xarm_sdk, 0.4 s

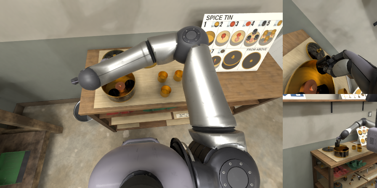R 460 116 149, 25 -6 -97, 95 -20 25, 0, tips 13 33 104, 19 46 105, 5 44 106, -8 36 47. Base. Head -5 64. Camera 113 -5 593, 44 -4 -90, -9 -100 0
arm.set_servo_cartesian([460.3, 115.7, 149.0, 165.3, 0.3, 78.0])
arm.set_gripper_position(0)
arm.move_thumb(13.1, 32.8, 104.1)
arm.move_index(19.1, 46.2, 105.5)
arm.move_middle(5.1, 44.0, 105.7)
arm.move_ring(-8.3, 36.1, 47.4)
base.move(0.0, 0.0, 0.0)
head.move(-5.0, 63.9)

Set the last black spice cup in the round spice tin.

arm.set_servo_cartesian([460.3, 117.6, 143.4, 165.2, 0.0, 78.2])
arm.move_thumb(13.2, 41.2, 101.2)
arm.move_index(18.8, 42.2, 103.6)
arm.move_middle(4.6, 38.0, 102.7)
arm.move_ring(-8.2, 36.2, 47.3)
head.move(-5.0, 63.8)
